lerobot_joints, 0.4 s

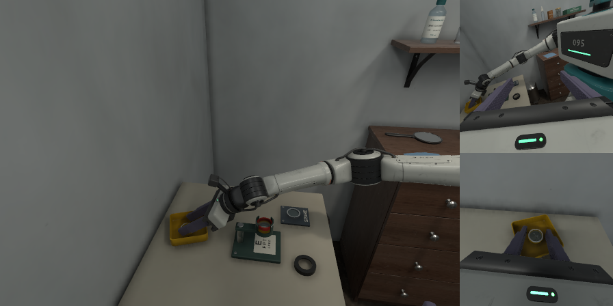R joints 70 33 -73 52 -139 42 44, 791 -367 850, 75 -15 -64, -20 -98 0, 51. L joints 43 33 -14 112 -55 88 -44, 337 58 1120, -31 -93 -22, -94 33 -8, 128. Torso joints 315. Camera 614 218 1448, 6 -86 -51, -100 -6 -2
{"right_j1.pos": 69.9, "right_j2.pos": 33.1, "right_j3.pos": -72.6, "right_j4.pos": 51.5, "right_j5.pos": -139.4, "right_j6.pos": 42.4, "right_j7.pos": 44.3, "right_grip.pos": 39, "left_j1.pos": 42.7, "left_j2.pos": 33.4, "left_j3.pos": -14.2, "left_j4.pos": 112.5, "left_j5.pos": -55.0, "left_j6.pos": 87.6, "left_j7.pos": -43.7, "left_grip.pos": 100, "t1.pos": 314.7}

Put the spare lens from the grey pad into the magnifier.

{"right_j1.pos": 72.0, "right_j2.pos": 39.0, "right_j3.pos": -70.9, "right_j4.pos": 63.5, "right_j5.pos": -141.4, "right_j6.pos": 52.7, "right_j7.pos": 51.6, "right_grip.pos": 48, "left_j1.pos": 42.7, "left_j2.pos": 33.4, "left_j3.pos": -14.2, "left_j4.pos": 112.5, "left_j5.pos": -55.0, "left_j6.pos": 87.7, "left_j7.pos": -43.7, "left_grip.pos": 100, "t1.pos": 314.7}
